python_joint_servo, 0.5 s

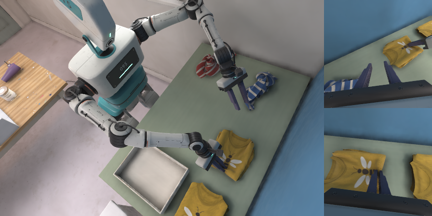R joints 91 7 -119 48 -90 44 50, 729 -94 21, 51 6 -86, 0 -100 -7, 7. L joints 109 38 -115 83 91 -47 -152, 671 187 160, 54 -20 -82, -35 -94 0, 45. Torso joints 301. Base. Camera 770 -321 1004, -43 30 -85, 80 57 -20
right.servo_j([1.590, 0.130, -2.079, 0.838, -1.569, 0.776, 0.866])
right.gripper.move(0.007)
left.servo_j([1.904, 0.660, -2.007, 1.454, 1.585, -0.816, -2.659])
left.gripper.move(0.045)
torso.move(0.301)
base.move(0.000, 0.000, 0.000)

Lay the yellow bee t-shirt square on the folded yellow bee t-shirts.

right.servo_j([1.660, 0.192, -2.059, 0.912, -1.551, 0.821, 0.846])
right.gripper.move(0.001)
